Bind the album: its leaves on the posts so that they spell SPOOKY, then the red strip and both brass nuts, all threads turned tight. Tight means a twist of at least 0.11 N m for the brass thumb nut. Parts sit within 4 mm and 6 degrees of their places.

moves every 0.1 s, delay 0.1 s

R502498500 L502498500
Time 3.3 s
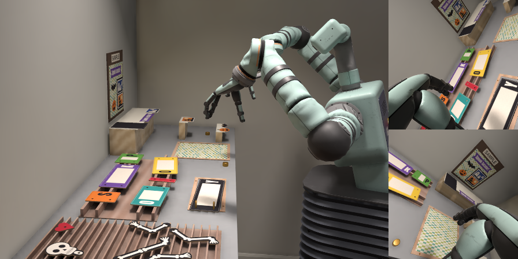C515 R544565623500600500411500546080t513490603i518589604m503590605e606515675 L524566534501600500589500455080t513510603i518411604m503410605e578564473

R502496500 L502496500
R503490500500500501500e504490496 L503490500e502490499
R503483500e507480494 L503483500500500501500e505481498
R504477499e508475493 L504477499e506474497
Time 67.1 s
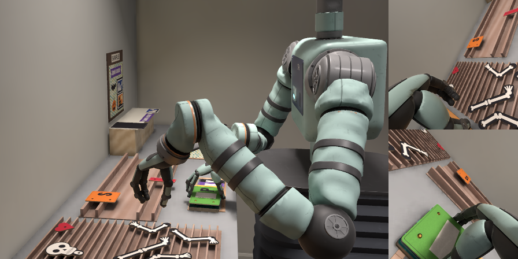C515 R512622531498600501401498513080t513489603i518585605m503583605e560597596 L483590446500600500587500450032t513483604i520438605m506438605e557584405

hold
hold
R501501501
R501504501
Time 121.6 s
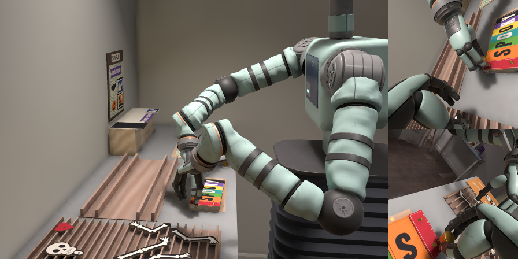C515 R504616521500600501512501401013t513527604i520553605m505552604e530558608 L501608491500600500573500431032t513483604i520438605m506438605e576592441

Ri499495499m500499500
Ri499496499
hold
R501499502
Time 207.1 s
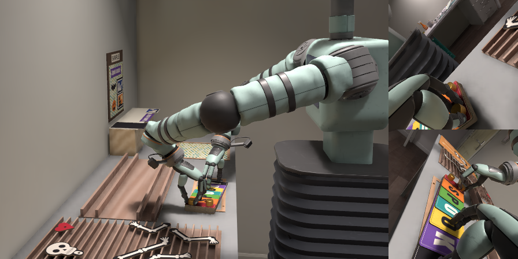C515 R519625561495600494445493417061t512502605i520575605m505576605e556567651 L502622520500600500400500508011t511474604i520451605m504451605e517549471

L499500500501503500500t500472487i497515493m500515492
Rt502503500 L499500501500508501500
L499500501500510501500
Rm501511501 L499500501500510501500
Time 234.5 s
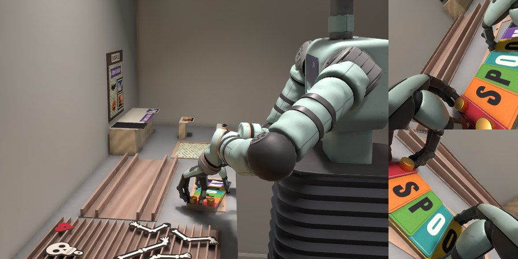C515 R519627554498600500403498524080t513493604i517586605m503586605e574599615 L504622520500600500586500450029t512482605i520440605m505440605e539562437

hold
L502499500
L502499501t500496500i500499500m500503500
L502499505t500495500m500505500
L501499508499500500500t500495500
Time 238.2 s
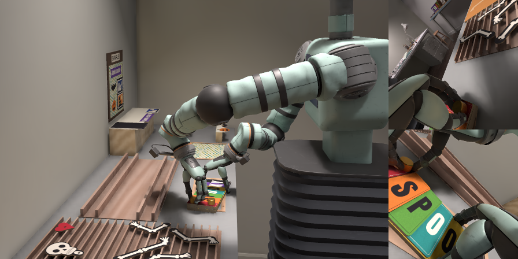C515 R519627554498600500403498524080t513493604i519586605m503586605e574599615 L504622523500600500437500578014t513473604i520444605m505448604e515547484

L501499499500508501500t499495499
Lt500495499i499503500
Rt500517503i498486503m501497501 Lt500494499m500501500
hold
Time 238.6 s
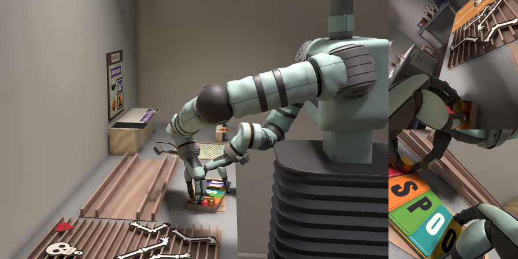C515 R519627554498600500403498524080t513493604i519586605m503586605e574599615 L504622523500600500446500584013t512473604i520444605m505449605e515547484

L500499499500501500500i500503499
L499500498500504500500
L498500498500508500500
L499500498500509500500
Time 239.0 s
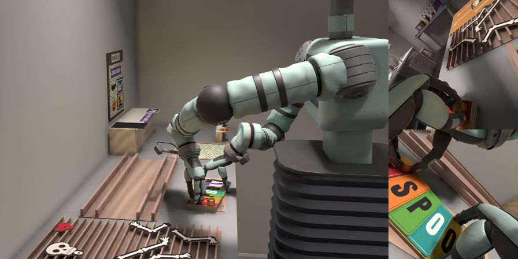C515 R519627554498600500403498524080t513493604i518586605m504586606e574599615 L504622523500600500450500587013t513473604i520445605m505449605e515547484

L499500498500508500500
L499500498500505500500
hold
hold
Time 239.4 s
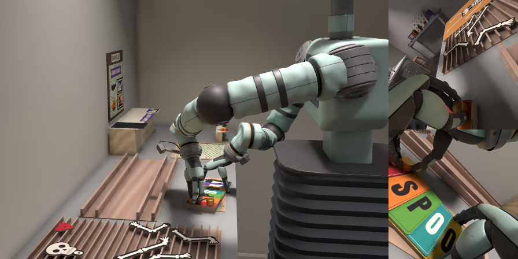C515 R519627554497600500403498524080t514492604i518586605m504585606e574599615 L504622523500600500460500592013t513473604i520445605m505450605e515548484

Lt499496499
Lt500499500i500501500
Lt500501500i500499500m500499500
Lt500502500i500498500m500498500
Lt500502500i500497500m500498500
Rt498518503 Lt501502500i500497500m500498500
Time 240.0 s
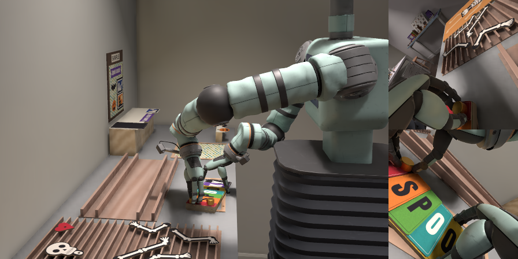C515 R519627554498600500403498524080t514492604i518586605m504585606e574599615 L503622523500600500460500592017t512475604i520443605m505447605e515548484

Lt501508500i500494500m500492500
Lt501510500m500490500
Lt501510500i500497500m500490500
Lt500503500i500501500m501492500
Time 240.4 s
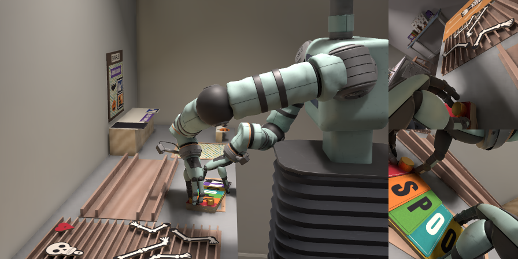C515 R519627554498600500403498524080t513492604i518586605m504585606e574599615 L503622523500600500460500592030t513482604i520438605m505441605e515548484

Lm501494500
hold
Lm500498501
hold
Lm500500501
L501499500m500500501
L501499500500500501500m500501501
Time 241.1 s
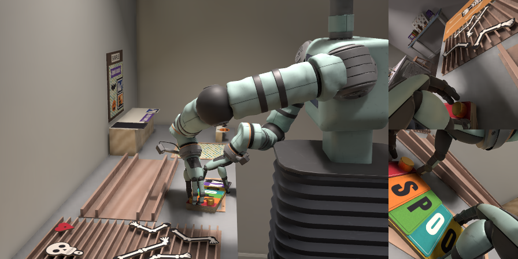C515 R519627554498600500403498524080t513492604i518586605m504585606e574599615 L503622523500600500459501591034t513484604i520439605m506435605e515548484

L501499500501499501500m500501501
L501499500501492501500m500501501
L500499500500484500500m500502501
L500499500500475500500
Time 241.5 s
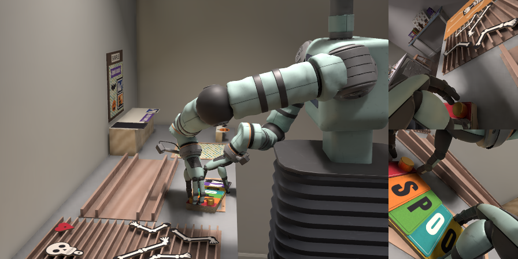C515 R519627554498600500403498524080t513492604i518586605m504585606e574599615 L503622522499600500455500589033t513484604i520439605m506436605e515547483

L500499500500467500500m499502500
L500500500500460500500
L501499500501457500500
L501499500501459500500m500501500
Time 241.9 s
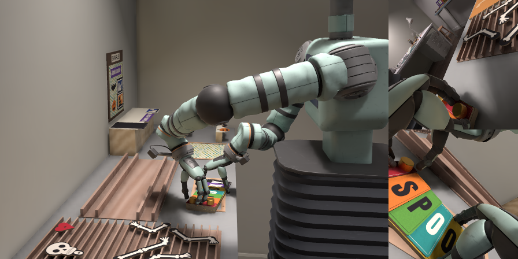C515 R519627554498600500403498524080t513492604i518586605m504585606e574599615 L503622522500600500419500559032t513484604i520439605m505438605e515547481

L501499500500465500500
L501499500500474500500
L501499500500482500500
L501499500501491500500
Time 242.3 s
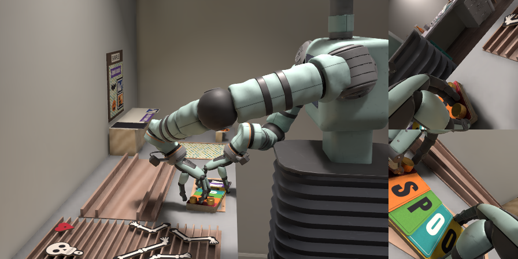C515 R519627554498600500403498525080t513492604i518586605m504585606e574599615 L503622522500600500400500506032t513484604i520439605m505439605e516548472

Lm500499500
L501499500500500500500
hold
Lt500497500i500502500m500503500
L501499501t500495500i500504500m500505500
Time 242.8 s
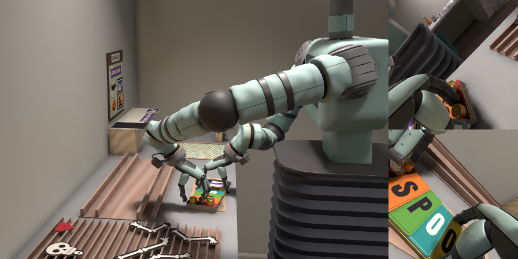C515 R519627554498600500403498525080t513492604i518586605m504585606e574599615 L503622522500600500400500501031t513483604i520439605m505439605e517548471

L501499502
Lt499496500i500503500m500505500
Lt499496500i500503500m500505500
Li500503500m500505500
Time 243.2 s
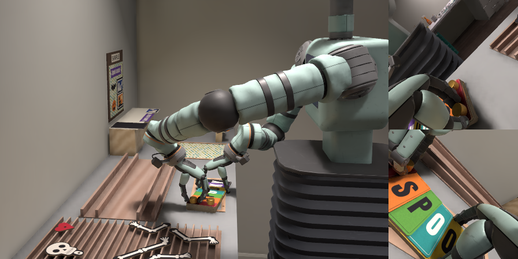C515 R519627554498600500403498525080t513492604i518586605m504585606e574599615 L503622522500600500400500501020t513478604i520444605m505446605e517548472

Lt500496500i500504500m500505500
Lt500501500m500501500
Li500504501
Lm500499500
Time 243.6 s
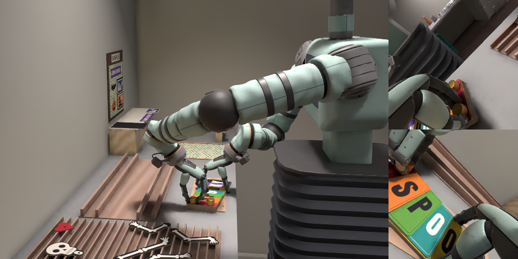C515 R519627554498600500403498525080t513492604i518586605m504585606e574599615 L503622522500600500400500501017t512477605i520447605m505448606e517548472

Li500505500
Lt501493499i499504499m500504499
Lt502482494i498508496m500509496
Lt503472489i497513494m499513494
Lt503472488i498514494m499513493
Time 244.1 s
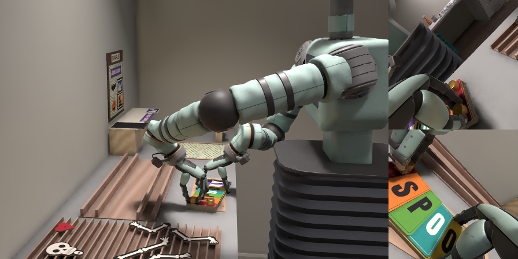C515 R519627554498600500403498525080t513492604i518586605m504585606e574599615 L503622522500600500400500501014t513476604i520450605m506449605e517548472

Lm499513494
hold
hold
L502498501
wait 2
L501498501499505500500e498497506
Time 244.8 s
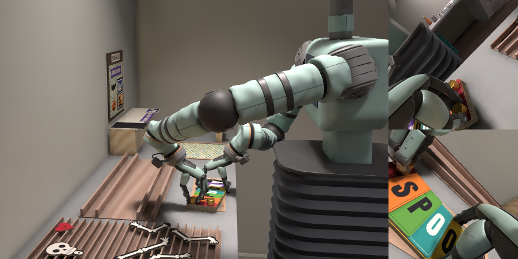C515 R519627554498600500403498525080t512492604i518586605m504585606e574599615 L504622522500600500400500501011t513474604i521451605m505450605e517548472

L501499501499510500500
L501499501500515501500
L501498500500518501500
Rt501518503i500487503m499498500 L501499500500517500500
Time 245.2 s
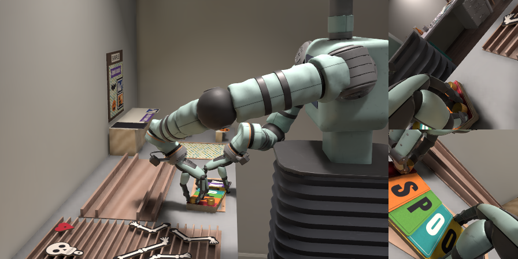C515 R519627554498600500403498525080t512492604i518586605m504585606e574599615 L504622523500600500403500522011t516474604i521450605m505451604e516548476

L501499500500513500500t498473488
hold
L501499501500502501500
hold
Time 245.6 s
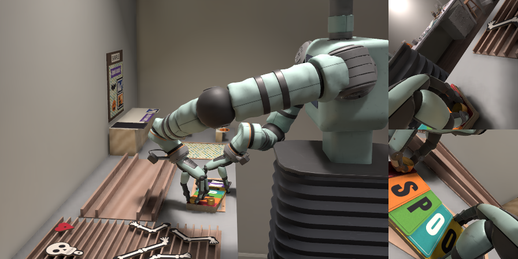C515 R519627554498600500403498524080t513492604i518586605m503585606e574599615 L504622523500600500406500533011t517474604i521450605m505451604e516548477

hold
L501499501500504500500t496473488
L501499501500509500500
L501499500500511500500
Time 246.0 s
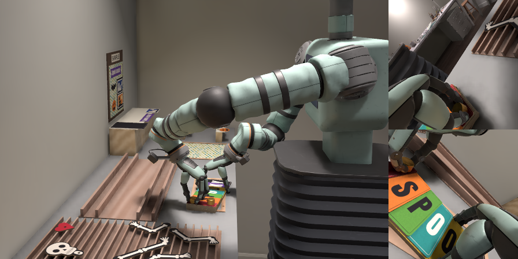C515 R519627554498600500403498524080t513492604i518586605m503585606e574599615 L504622523500600500408500539011t516474604i521450605m505451604e515548479

L501499501500510500500
L501499501500506501500t495473488m500510495
hold
hold
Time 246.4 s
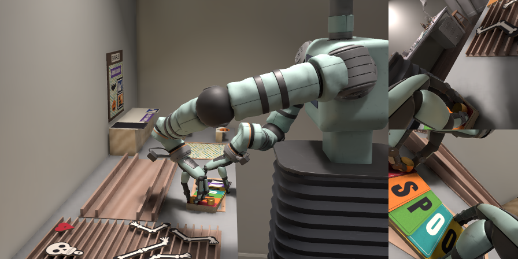C515 R519627554498600500403498524080t513492604i518586605m503585606e574599615 L504622523500600500412500548011t515474604i521450605m505450605e515548480

L501499501500505500500
L501499501500509500500
L501499501500510500500
L501499501500510500500
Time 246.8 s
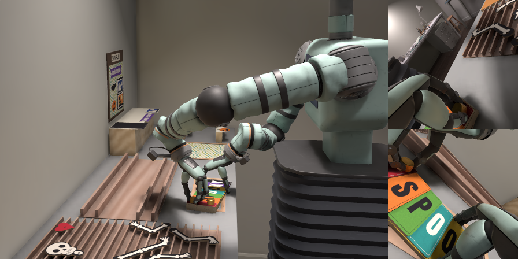C515 R519627554498600500403498524080t513492604i518586605m503585606e574599615 L504622523500600500417500556011t515474604i521450605m505450605e515548481

hold
hold
L501499501500505501500t495474488i497513495m500512494
L501499501500509501500
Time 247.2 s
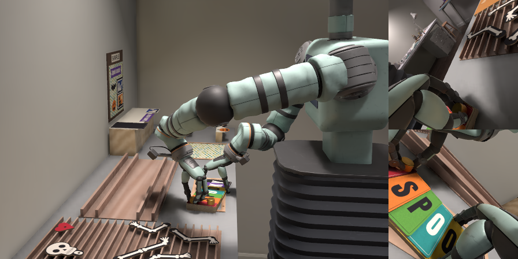C515 R519627554498600500403498524080t513492604i518586605m503585606e574599615 L503622522500600500421500561011t514474604i521450605m505450605e515548481

L501499501500510500500
L501499501500510500500
Rt499518503m501498500
hold
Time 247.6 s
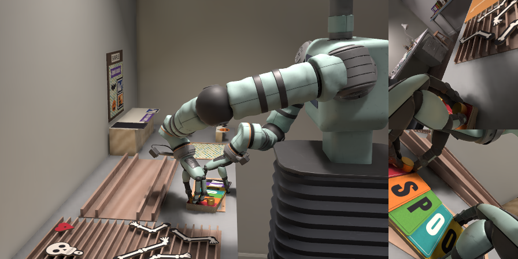C515 R519627554498600500403498524080t513492604i518586605m503586606e574599615 L504622523500600499430500571011t508473603i521451605m507449605e515548483

Lt507477491
Lt512485494i497512495m498509496
L501498501t511489497
L502497501t510496500i498507498m498508497
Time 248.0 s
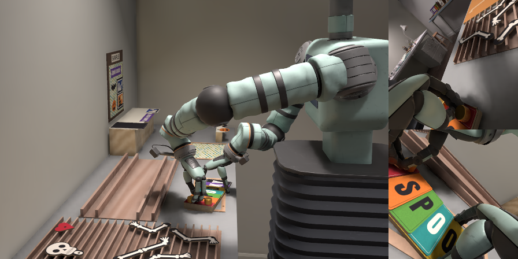C515 R519627554497600500403497525080t513493604i517587605m503586605e574599615 L504622523500600499430500572000t505457598i521457603m507453604e515548483

L503497501t509500502i498504499m498507498
L503496502t508503503i498503500
L503495501t506504503i499502500m499506498
Lt505504502
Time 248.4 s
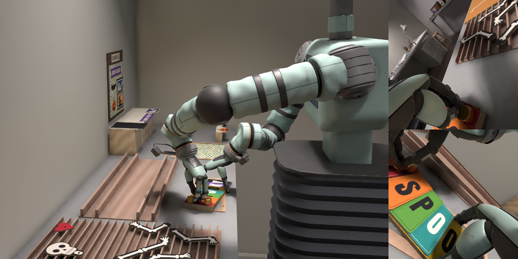C515 R519627555497600500403497525080t513493604i517587605m503586605e574599615 L505621523500600499430500572000t509460601i519457605m505454605e515547482

Rt497517503m501497500 Lt504504502m500504499
L500498500i500501500
Lt503505502
Lm499503498
L500494500500497500500t503507503i500498501m500500499
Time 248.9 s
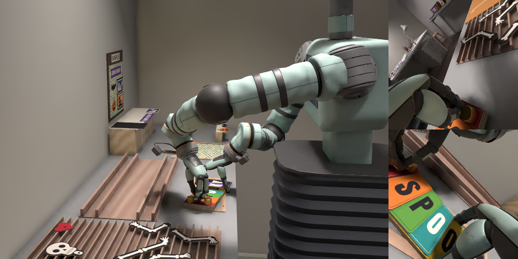C515 R519627555497600500403498525080t513493604i517587605m504586605e574599615 L505621523500600500430500572000t510462601i520457605m506454606e515547482

L500488500500493500500t503513503i501490501m500493500
L500488500500486500500t502517502i500485500m500486500
L501491499500479500500t501516501i500485500m500486500
L503494498500470500500i500490500e500495487
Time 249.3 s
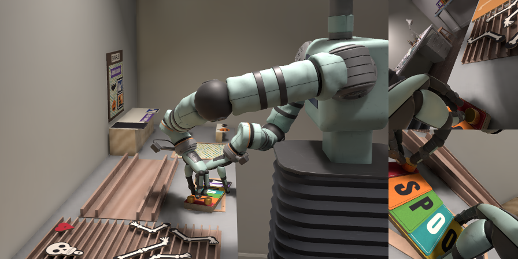C515 R519627555498600500403498525080t513493604i517587605m504586605e574599615 L505617523500600499422500563012t512473604i520449605m506448606e514544480

L505497498500462500500e501497480
L505499498500458500500
L505499498501457500500
L504498497501457500500
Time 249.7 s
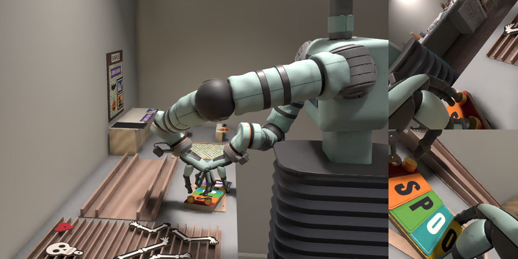C515 R519627555498600500403498525080t513493604i517587605m504586605e574599615 L507616522500600499401500514031t512482604i520439606m506439605e515543472

Rt496517503i501486503m500497500 L505498497501457499500
L505499498500457499500e512499465
L505499498500457500500e513496466
L505498498501457500500e515495466
